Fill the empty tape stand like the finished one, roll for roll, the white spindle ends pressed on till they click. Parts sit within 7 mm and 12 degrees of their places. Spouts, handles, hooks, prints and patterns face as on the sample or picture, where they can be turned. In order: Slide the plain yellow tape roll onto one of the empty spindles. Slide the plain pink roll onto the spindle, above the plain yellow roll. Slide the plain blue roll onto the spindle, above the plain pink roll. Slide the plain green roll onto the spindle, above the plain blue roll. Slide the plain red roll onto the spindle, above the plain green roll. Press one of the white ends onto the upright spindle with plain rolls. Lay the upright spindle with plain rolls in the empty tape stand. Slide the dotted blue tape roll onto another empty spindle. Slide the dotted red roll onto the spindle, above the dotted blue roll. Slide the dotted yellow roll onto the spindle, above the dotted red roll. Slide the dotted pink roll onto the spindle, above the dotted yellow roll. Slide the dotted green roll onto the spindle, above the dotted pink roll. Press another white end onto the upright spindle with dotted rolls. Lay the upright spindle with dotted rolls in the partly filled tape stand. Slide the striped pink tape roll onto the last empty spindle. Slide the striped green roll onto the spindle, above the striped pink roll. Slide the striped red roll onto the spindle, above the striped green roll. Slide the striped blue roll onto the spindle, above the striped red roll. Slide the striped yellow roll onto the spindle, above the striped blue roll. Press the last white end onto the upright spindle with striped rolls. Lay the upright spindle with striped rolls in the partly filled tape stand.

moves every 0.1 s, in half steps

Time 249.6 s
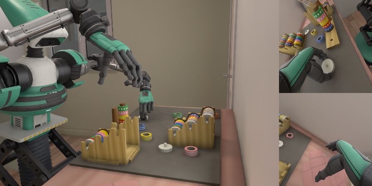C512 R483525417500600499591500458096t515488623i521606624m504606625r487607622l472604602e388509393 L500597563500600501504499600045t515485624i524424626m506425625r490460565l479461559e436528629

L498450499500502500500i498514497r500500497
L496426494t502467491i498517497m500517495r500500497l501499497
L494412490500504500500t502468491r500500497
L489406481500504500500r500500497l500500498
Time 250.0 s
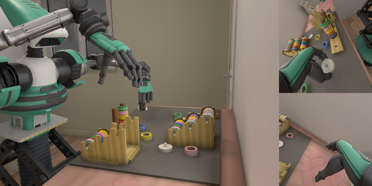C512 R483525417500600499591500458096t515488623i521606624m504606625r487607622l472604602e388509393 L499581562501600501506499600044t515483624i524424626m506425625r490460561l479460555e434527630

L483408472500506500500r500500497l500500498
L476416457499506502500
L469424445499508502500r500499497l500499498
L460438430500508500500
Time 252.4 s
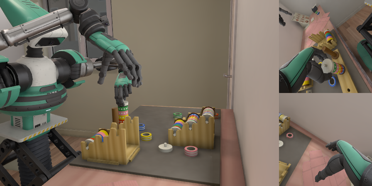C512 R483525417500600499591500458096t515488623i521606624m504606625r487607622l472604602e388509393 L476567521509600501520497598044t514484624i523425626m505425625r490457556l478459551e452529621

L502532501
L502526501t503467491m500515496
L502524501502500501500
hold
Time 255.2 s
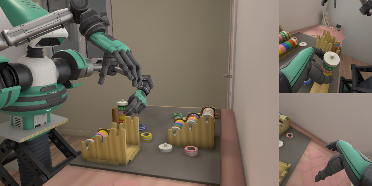C512 R483525417500600499591500458096t515488623i521606624m504606625r487607622l472604602e388509393 L478578522429564472470508595064t515493624i524414625m506414625r490460566l478461560e453534620

L503518504494482535500
L503518504494482535500
L503518504494484535500
L501516503495488529500
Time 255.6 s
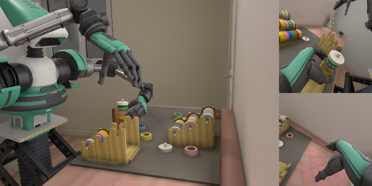C512 R483525417500600499591500458096t515488623i521606624m504606625r487607622l472604602e388509393 L478581522418541459456501590064t515493624i524414625m506414625r490460566l478461560e453536620

L499510502497490521500
L501506503499494511500
hold
hold
L498498499
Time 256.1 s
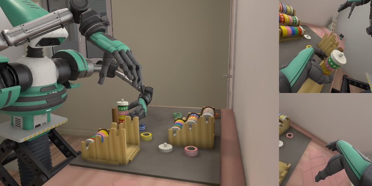C512 R483525417500600499591500458096t515488623i521606624m504606625r487607622l472604602e388509393 L479582522417535456453499588064t515493624i524414625m506414625r490460566l478461560e453537620

L498494499
L498474499503500493500
L498448499508500484500
L498416499512500475500
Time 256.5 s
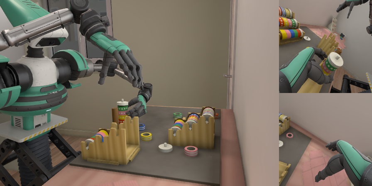C512 R484525417500600499591500458096t515488623i521606624m504606625r487607622l472604602e388509393 L478579522418538457453499588064t515493624i524414625m506414625r490460566l478461560e451534622

L496396498517500470500
L495388497517500468500
L495392497517502468500
L494406499517502468500
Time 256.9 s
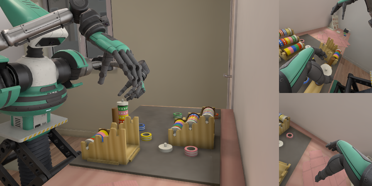C512 R483525417500600499591500458096t515488623i521606624m504606625r487607622l472604602e388509393 L478556522431562463453499588064t515493624i524414625m506414625r490460566l478461560e446528625

L495420497517500468500
L493436497516500468500
L491448496516502466500
L489464495518502467500
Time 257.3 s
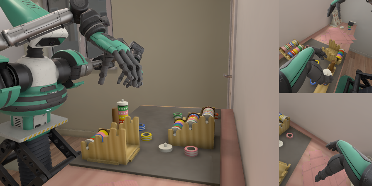C512 R483525417500600499591500458096t515488623i521606624m504606625r487607622l472604602e388509393 L478543522448581473453500588064t515493624i524414625m506414625r490460566l478461560e447527624

L492476494517500468500
L490484493517500468500
L489490495518500467500
L491506496518500467500
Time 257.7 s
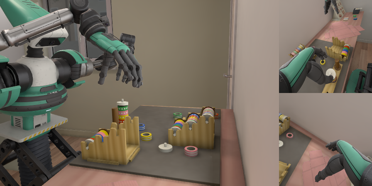C512 R484525417500600499591500458096t515488623i521606624m504606625r487607622l472604602e388509393 L477540521469594484453499588064t515493624i524414625m506414625r490460566l478461560e450527622

L491526496518500467500
L492554494517500468500
L494576495517502468500
L496574498512502475500
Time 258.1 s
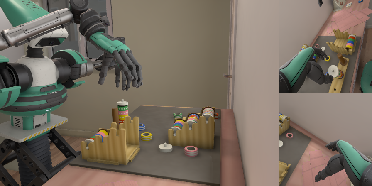C512 R483525417500600499591500458096t515488623i521606624m504606625r487607622l472604602e388509393 L476550520491600496453499588064t515493624i524414625m506414625r490460566l478461560e450527622

L498550499508500484500
L500522500
L500506500
hold
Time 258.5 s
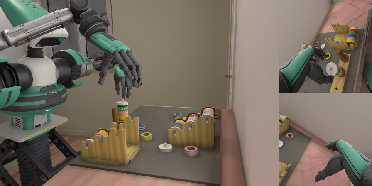C512 R483525417500600499591500458096t515488623i521606624m504606625r487607622l472604602e388509393 L476557520498600500453499588064t515493624i524414625m506414625r490460566l478461560e449527623

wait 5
L500502500t500494500i500506500m500506500
L502506501501500498500t500488500i500512500m500511500
Lt500488500i500512500m500512500
Lt500489500i500512500m500512500
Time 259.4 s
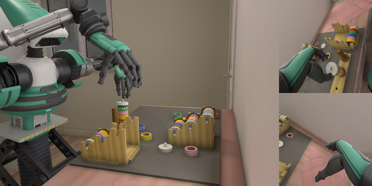C512 R483525417500600499591500458096t515488623i521606624m504606625r487607622l472604602e388509393 L477557521499600500453499588044t515483624i524424625m506424625r490460566l478461560e449527623

Lt500490500i500507500m500510500
Li500505500m500505500
Lt500497500i500503500m500503500
Li500501500
